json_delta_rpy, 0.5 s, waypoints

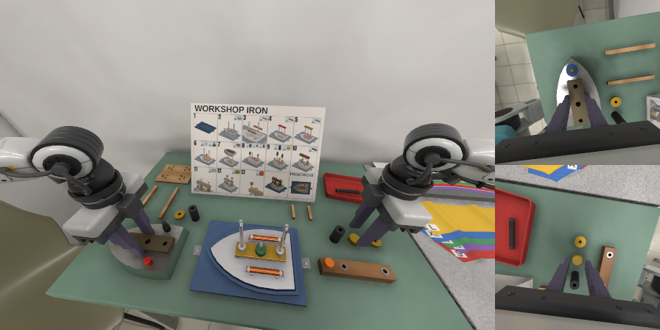R 406 -247 44, 0 0 -100, -100 -1 0, 38. L 318 286 50, 0 0 -100, 100 1 0, 36. Base. Camera 155 10 444, 77 9 -63, 12 -99 0

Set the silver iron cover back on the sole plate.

{"left": {"position": {"x": 0.8, "y": -2.6, "z": 34.2}, "rotation": {"roll": 0.0, "pitch": -0.1, "yaw": 0.0}, "grip": 0.20}}
